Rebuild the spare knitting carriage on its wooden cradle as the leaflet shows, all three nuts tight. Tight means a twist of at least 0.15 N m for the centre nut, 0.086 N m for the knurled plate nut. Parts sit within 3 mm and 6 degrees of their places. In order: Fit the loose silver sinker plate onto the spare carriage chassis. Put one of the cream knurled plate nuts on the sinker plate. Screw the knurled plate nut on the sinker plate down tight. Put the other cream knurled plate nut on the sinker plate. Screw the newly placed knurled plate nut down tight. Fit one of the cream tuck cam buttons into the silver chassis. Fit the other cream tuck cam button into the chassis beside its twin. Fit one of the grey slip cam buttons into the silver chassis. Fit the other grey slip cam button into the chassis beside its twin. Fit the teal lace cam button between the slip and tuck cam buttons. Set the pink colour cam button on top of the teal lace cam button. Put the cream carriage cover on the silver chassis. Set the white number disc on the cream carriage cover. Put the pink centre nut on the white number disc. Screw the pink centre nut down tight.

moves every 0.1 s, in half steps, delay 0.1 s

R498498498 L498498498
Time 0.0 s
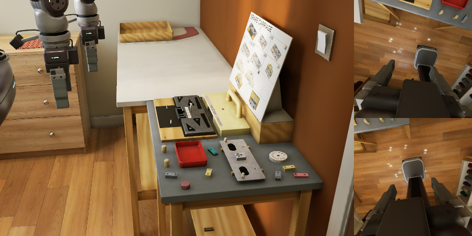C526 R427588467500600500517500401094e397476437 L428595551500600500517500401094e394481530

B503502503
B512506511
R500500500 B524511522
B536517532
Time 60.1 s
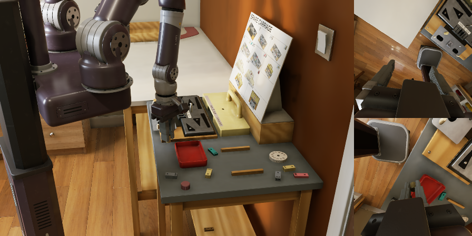C526 R488652531500600499559501581015e492525535 L441600634500600500550500414094e421488596

R505488616502386500500
R505488614502386500500e467502531
R505486612502390500500e475508531
R502488602502400500500e479510528
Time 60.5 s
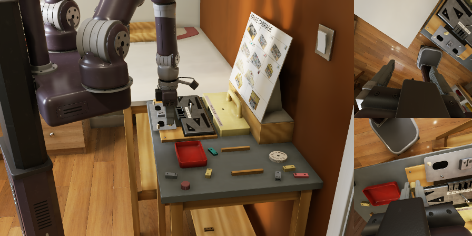C526 R490650556500600499481501598015e483523542 L441600634500600500550500414094e421488596

R503492590502412500500e482516524
R503500570502430500500e490522519
R503506552502446500500
R501514530500466500500
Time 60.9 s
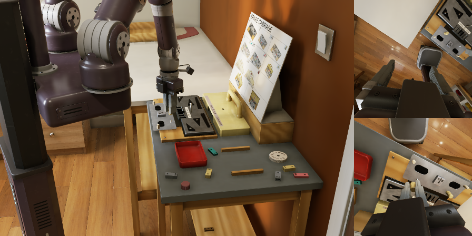C526 R491649574500600499429500571015e479526548 L441600634500600500550500414094e420488595

R499518512500484500500
R500514502
hold
hold
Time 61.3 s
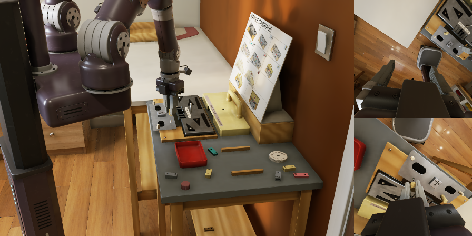C526 R491652577500600499422500562015e479531550 L441600634500600500550500414094e420488595

hold
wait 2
R500512498
R498524498
R498526498
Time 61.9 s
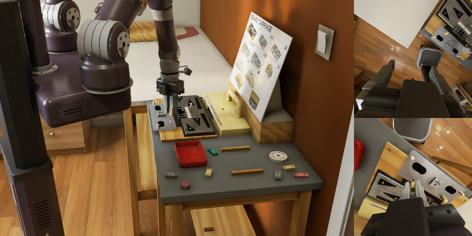C526 R491653577500600499422500562015e479532550 L441600634500600500550500414094e420488595

R500520500
R500516498
R500512498502502500500
R500512496500514500500
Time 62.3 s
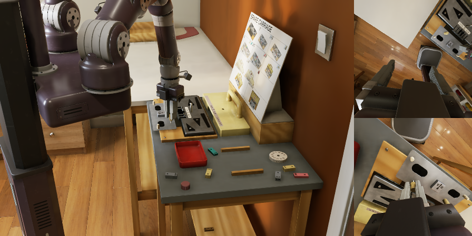C526 R491657577500600500422500562015e479536551 L441599634500600500550500414094e420488595

R497510494500532500504
R497510494500564502500
R497508494500596502500
R495508494498612502500
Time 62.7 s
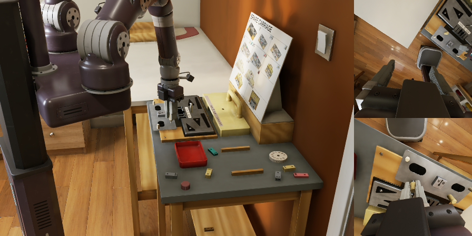C526 R491658578500600501439500579016e480536551 L441600634500600499550500414094e420488595

R495508494498614500500
R498506496500616500500
R498498496500616500500
R498496496500616502500
